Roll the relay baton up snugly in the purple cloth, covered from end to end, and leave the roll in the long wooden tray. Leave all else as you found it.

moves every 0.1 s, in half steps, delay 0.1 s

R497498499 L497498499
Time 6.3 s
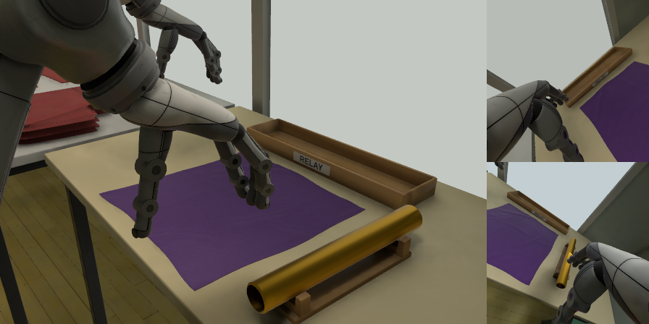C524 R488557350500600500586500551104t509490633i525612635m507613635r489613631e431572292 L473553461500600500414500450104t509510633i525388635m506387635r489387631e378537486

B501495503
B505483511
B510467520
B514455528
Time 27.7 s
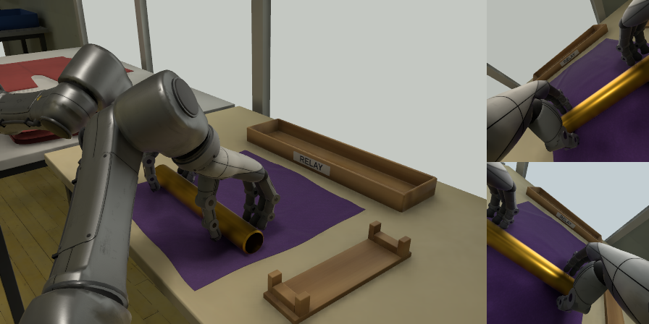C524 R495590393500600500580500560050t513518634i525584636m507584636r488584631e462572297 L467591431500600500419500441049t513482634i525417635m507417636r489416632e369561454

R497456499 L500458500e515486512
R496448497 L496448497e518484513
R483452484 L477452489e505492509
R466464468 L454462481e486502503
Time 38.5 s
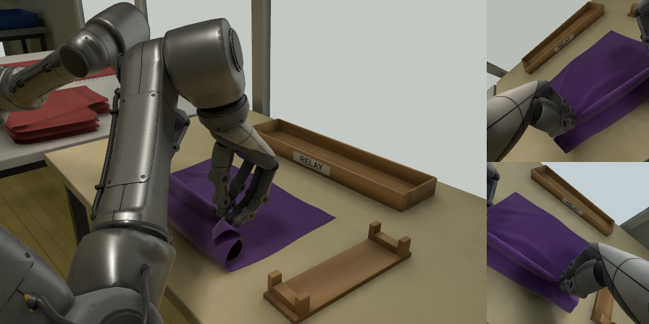C524 R493583389473594480575534557000t517544635i526553635m507552636r489551631e469568309 L460583432473594480424466444000t517457635i526445636m505448636r489449631e376556456

Rt505540478 Lt506459477
R500498500t505537480i493479490m498489494r500502500 L500498500t505462480i493523489m500511493r500498501
R504498503t501516492i498497498m500505499r500514502 L504496503t501483492i497505497m501495498r499486503
R507496505t496483500i500522501m500527502r500530501 L507496505t496516500i501480501m501475501r500474502
R508496507t495469500i500533501m500532502r500533500 L510496506t495531500i500471501m501470501r500467500
R508494507t494464500i500532499m499531499r500521498 L510496506t494537500i500468499m500470500
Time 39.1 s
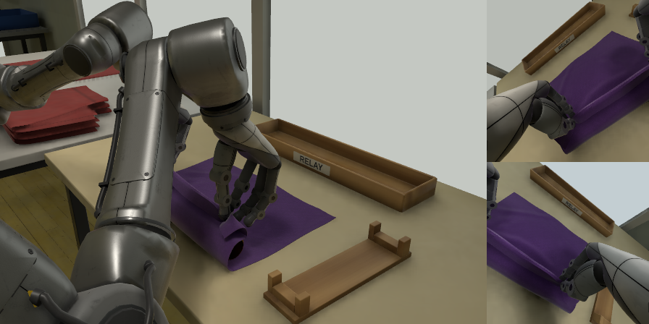C524 R495582390473594480575534556011t517539634i526563637m508568637r489573633e469568310 L462582433473594480424466444011t517460634i526435637m506432636r488429633e377556456

R506492508t497480499i499520498m499515498r500511498 L509492504t497521499i498482498r500487498
R505488509501500497500i499507498r500505499 L510488502502500499500t499506499m500493499r500495499
R503484510i499501500 L510484497503500496500
R500482509503500496500t500501500 L509482495
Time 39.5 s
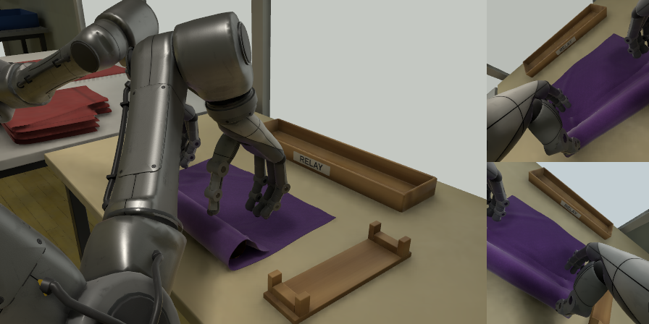C524 R496581392473594480576533557062t512511634i525590635m507590635r488590631e471566312 L464581434473594480424467444062t512489634i525410635m506410635r489410632e379554457

R498484510 L507484496503500496500
R497486508503500496500 L505486497
hold
hold
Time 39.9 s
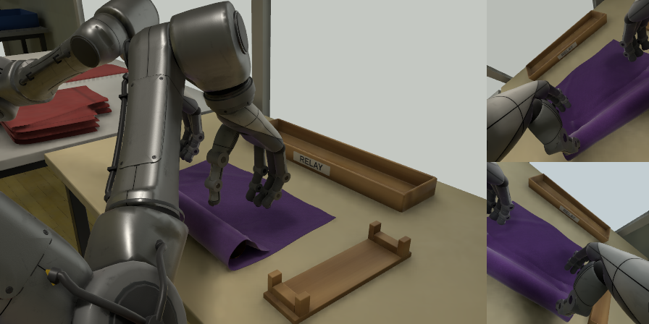C524 R496578394475595482576531557061t512512634i525589636m507590635r488590631e471566314 L466578434475595482423469444062t512488634i525410635m506410635r489410632e381554457

hold
R494498496503500496500 L495500496503500496500
R490500494507500492500 L492500493506500490500
R482500491512500485500 L486500487512500483500
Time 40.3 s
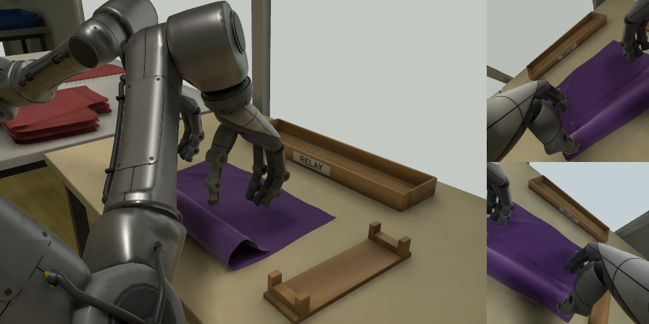C524 R496578393477596483577529557061t512512634i525589636m507590635r488590631e471566313 L466578433477596483423471443062t512488634i525410635m506410635r489410632e380554457

R477502489516500478500 L481502480518500478500
R473502487519502472500 L477504478520498474500
R472504485521502471500 L477504478521498471500
R470506486521500471500e468518438 L477506478521500471500
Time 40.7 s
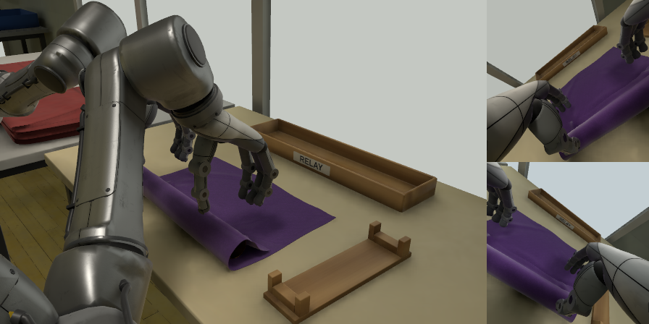C524 R492579392493600495580508559061t512512634i525589636m507590635r488590631e466570305 L463579430493600495420491440062t512488634i525410635m506410635r489410632e374557456

R470508486521500471500e468516438 L477508478521500471500
R473516487519500472500 L478516480520500474500
R478524489518500478500 L483524484517500476500
R486536494513498482500 L490536489513502482500e462510495
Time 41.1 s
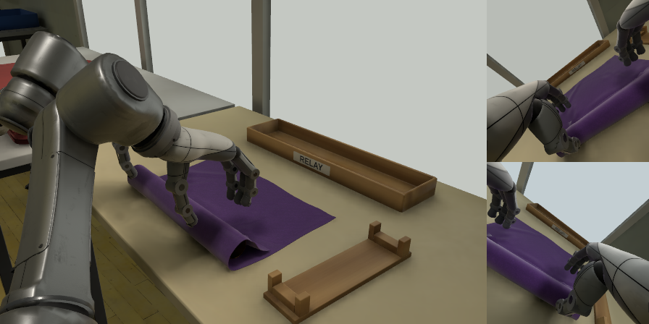C524 R488581390513599509579484559061t512512634i525589636m507590635r488590631e459573293 L459581427513599510421516441062t512488634i525410635m506410635r489410632e364562454

R492542497510498488500 L495542494510500488500e469508496
R497542499507500492500 L497542499505500493500e477506494
R499534498506500495500 L497534499504500494500e481506494
R498518496503500496500 L497520499
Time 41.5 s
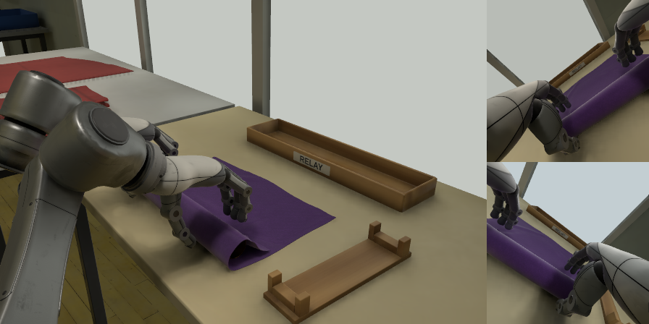C524 R487589390521596516577474558061t512512634i525589636m507590635r488590631e453575284 L459589426521597516422526442062t512488634i525410635m506410635r489410632e358564452

L497504499501500497500
hold
R500500500
Rt500502501i500499500m500498500r500498500 Lt500497500i500502500m500502500r500502500
Rt501506501i500495500m500495500r500495500 Lt501494500i500505500m500505500r500505500
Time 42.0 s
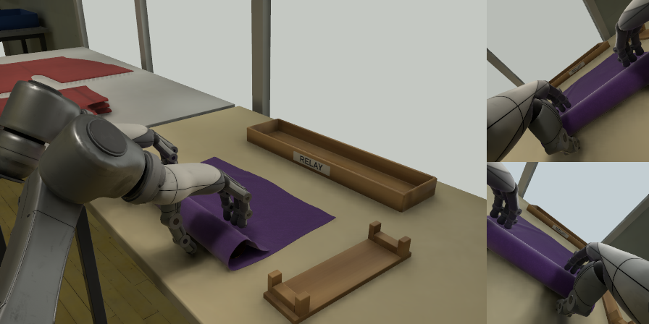C524 R487591389522596516577473557061t512512634i525589636m507590635r488590631e451575282 L459590426522596517423528443062t512488634i525410635m506410635r489410632e356565452

Rt501509500i500492499m500491500r500491500 Lt501491500i500509500m500508500r500508500
Rt502511500i500490500m500490500r500490500 Lt502490500i500510500m500510500r500510500
Rt501504500i500495500m500495500r500495500 Lt500499500i500501500m500501500r500505500
R497498499t500503500i500495500m500495500r500495500 Lt500495500i500502500m500501500r500505500
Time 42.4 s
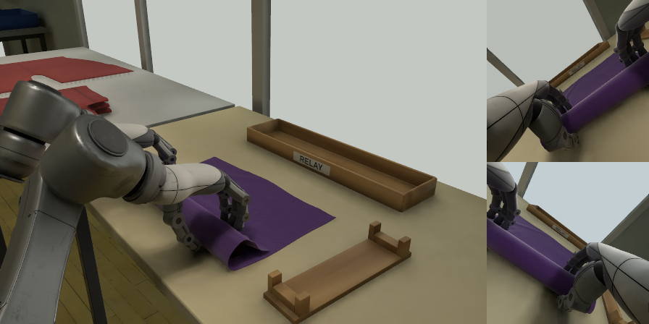C524 R487591390522596516577473557044t514521634i525581635m507581635r489582631e451575283 L459590426522596517423528443045t514479634i525419635m506418635r489418632e356565452

Ri500498500m500498500r500495500 Lt500501500i500502500m500503500
Rt500506499i500495499m500497499r500493500 Lt500497500i500504500m500505500
Rt501508498i500495499m500497499 Lt500499500i500501500m500501500r500502500
Rt501508498r500495500 Lt500494499i500502499m500500499r500503500
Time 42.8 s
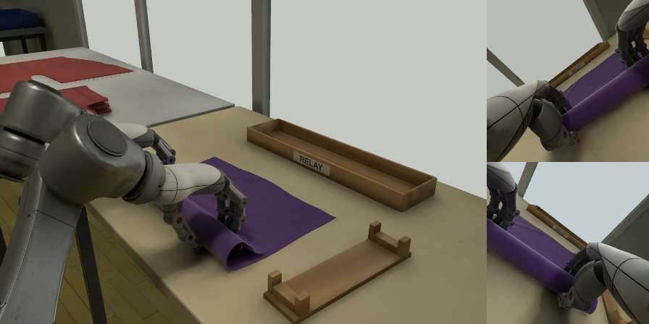C524 R487591390522596516577473557038t514523634i525577635m507577635r489576631e451575282 L459590426522596517423528443040t514477634i525421635m506422635r489423632e356565452

R500498500499500503500t501508499 L500500500498500501500t500492499i500503499m500501499
R504498503492500511500t500508499 L504500503492500511500t500493499i500503500
R507498505486502521500t501508499r500497499 L507498505484500522500t500493499
R510498506480502526500t501508499 L510498506481500528500t500494499r500503499
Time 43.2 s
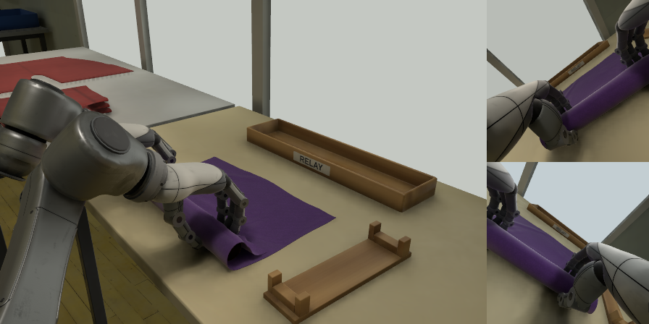C524 R487590390519597514578476558037t514523634i525576635m507576635r488575632e453575284 L459591426520597514422524442038t514476634i525422635m506422635r489422632e357564452

R511498508479500529500t501508499 L510498506479500529500t500501500i500501500r500500499
R511498508479500529500t501508499r500498499 L510496506479500529500t500498500m500500501r500502499e544482511
R510496506479500529500t501508499 L508496507479500529500t500494499i500503499m500501500e545480513
R508498507477500530500t501508499 L508498507479500529500t500492499r500501500
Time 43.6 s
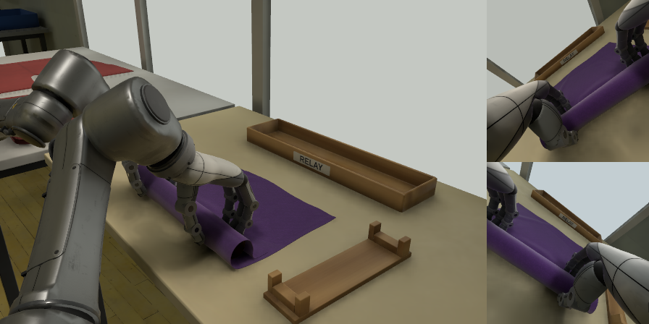C524 R488591391499600500580501559037t514523634i525576635m507576635r488576632e459573294 L460591427499600500420499440039t514477634i525422635m506422635r489423631e365562453

R508498507479500529500t501507499r500499500 L510498506479500529500t500493499i500504499
R508498507480500526500t501507499 L510498506481500528500t500493499
R507498505481500525500t500507499e530482545 L507498505481500525500t500493499
R504496503488500515500t500506499 L504498503489500514500t500493499
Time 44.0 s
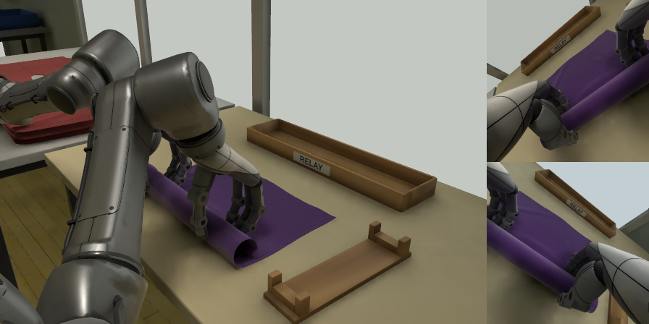C524 R490591392479597485578526558037t514523634i525576635m507576635r488576632e465571305 L462591428479597484422474443038t514476634i525422635m506422635r489423631e373558455

Lt500493499
Lt500493499
R497498499 Lt500493499
Lt500493499
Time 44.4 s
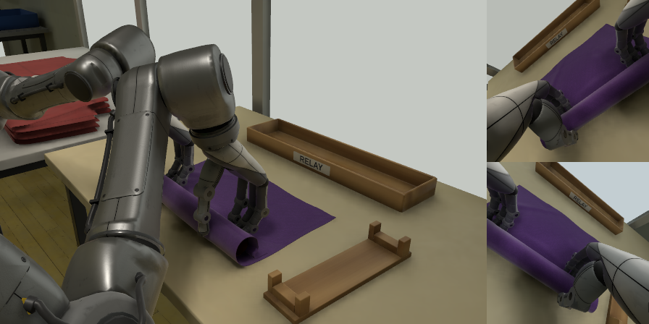C524 R490590392472594480575534556037t514523634i525576635m507576635r488576632e467569309 L462591428473594480424466444038t514476634i525422635m507422635r489423632e376558455

L500498500t500493499
Lt500493499
Lt500493499
Lt500493499
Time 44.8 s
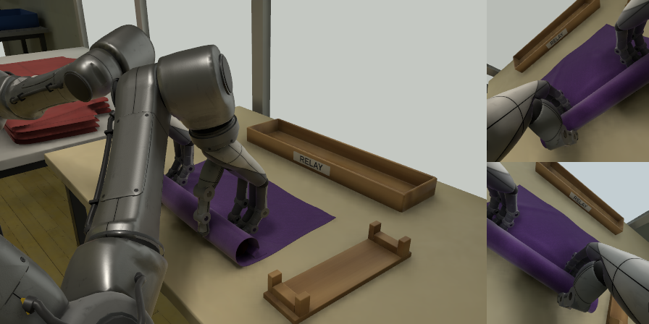C524 R490591392472594480575534556037t514523634i525576635m507576635r488576632e467569309 L462590428473594480424466444038t514476634i525422635m507422635r489423632e376558455

Lt500493499
Lt500493499
Ri500497500 Lt500493499
R500498500502500499500t500502500i500501501m500503501r500503500 L500498500501500497500t500497500i500500501m500498501r500498500
R500496500504500495500t498490500i500513501m500514501r500514501 L501496502504500494500t498510501i500488502m500487501r500487501
R500492500510500488500t497479500i500523500m500521501r500524500 L503494501508500489500t496522500i500478500m500479500r500479500
R503490501514500479500t496478500i500524499m500521500r500521500 L503492501513500482500t496524499i500478499m500479499r500479500
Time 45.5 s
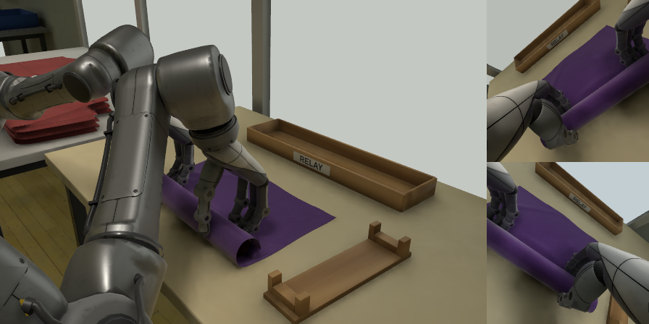C524 R490590392474594481576533556042t514522634i525579636m507581636r488581632e467569308 L462590429475595481424468444042t514477634i525419636m507418636r489418632e376558455

R505488502519500475500i500519498m500514499r500513499 L504488503519498475500i500482498r500487499
R505486504521500471500t499494499i500506499m500506499 L505486504521498471500i500493499
R505482506523500470500 L505482506523500470500i500499500m500499500
R507482505522500469500i500498501 L508482507524500468500e476502506
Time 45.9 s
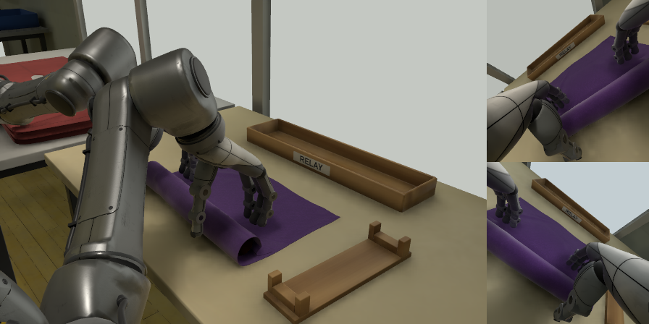C524 R492588393490599493580512559087t510500634i525605635m507602635r488602632e465571302 L464588430490599492421488440088t510500634i525395635m507397635r489397632e372559455

R510482506522500469500 L508480507522500469500i500502500
R511482508521500471500i500499500 L511480508521500471500i500501500
R514480511519500475500 L512480510519500475500
R514482511516500478500 L513482509516500478500
